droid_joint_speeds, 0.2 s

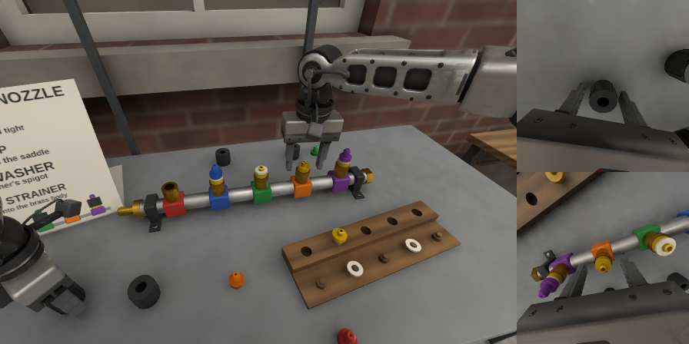R joints 100 28 -102 79 -80 84 -131, 521 -142 923, 0 0 -100, 0 100 0, 60. L joints 105 80 -122 132 -100 76 17, 302 304 841, 0 0 -100, -59 -81 0, 60. Torso joints 364. Base. Camera 124 -7 1246, 76 -6 -65, -8 -100 0

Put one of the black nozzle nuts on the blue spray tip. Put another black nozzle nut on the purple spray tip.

[0.01, 0.00, 0.01, 0.00, 0.01, 0.02, 0.00, 0.46, 0.00, 0.00, 0.00, 0.00, 0.00, 0.00, 0.00, 0.45, 0.000, 0.000, 0.000, 0.00]
